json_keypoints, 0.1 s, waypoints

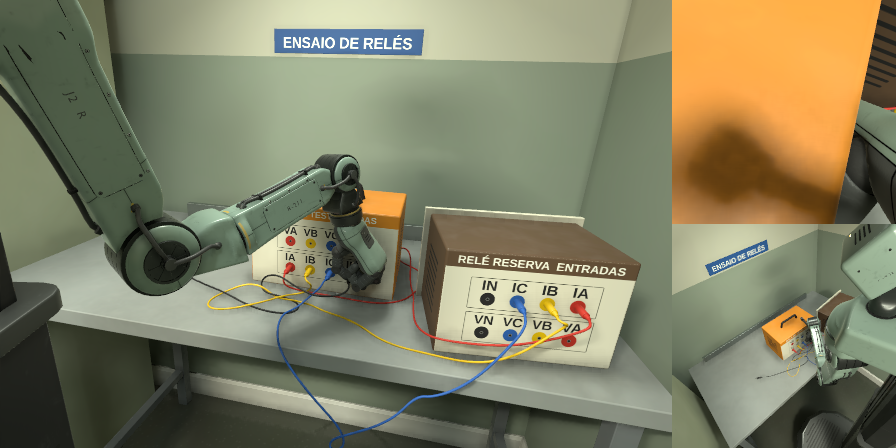R 437 -381 891, 32 33 -89, -30 -86 -42, 0, tips 22 42 128, 31 66 131, 8 55 75, -14 52 67. Base. Camera -319 -316 1271, 95 -4 -31, -3 -100 4
{"arm": {"points": [398.8, -419.8, 997.5, 439.8, -372.1, 894.8, 433.8, -389.2, 886.4], "thumb": [21.7, 42.5, 127.5], "index": [30.8, 65.9, 131.2], "middle": [7.9, 54.5, 74.9], "ring": [-13.6, 51.7, 67.1]}, "base": [0.0, 0.0, 0.000]}

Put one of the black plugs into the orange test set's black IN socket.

{"arm": {"points": [378.5, -429.0, 1017.6, 419.8, -380.7, 915.2, 413.2, -399.4, 906.1], "thumb": [20.3, 39.6, 127.4], "index": [24.1, 68.9, 129.9], "middle": [7.9, 54.5, 75.0], "ring": [-13.6, 51.6, 67.2]}}
